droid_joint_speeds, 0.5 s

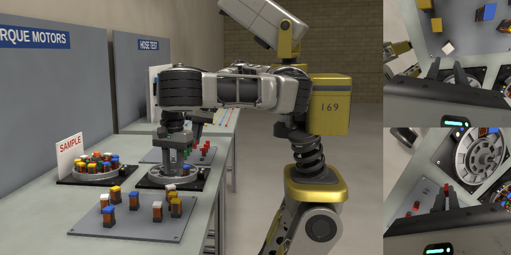R joints 96 61 -103 131 -97 69 -75, 360 -170 97, 15 20 -97, 54 80 25, 9. L joints 98 44 -105 121 -90 79 -31, 365 145 86, 0 0 -100, 95 -30 0, 33. Torso joints 437. Base. Camera 116 1102 422, 19 -96 -21, -98 -19 -2

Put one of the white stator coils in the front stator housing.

[0.00, -0.58, 0.06, -0.20, 0.01, 0.25, 1.08, 1.00, 0.03, 0.39, -0.06, 0.05, -0.03, 0.00, -0.05, 0.70, 0.004, 0.000, 0.000, 0.000]
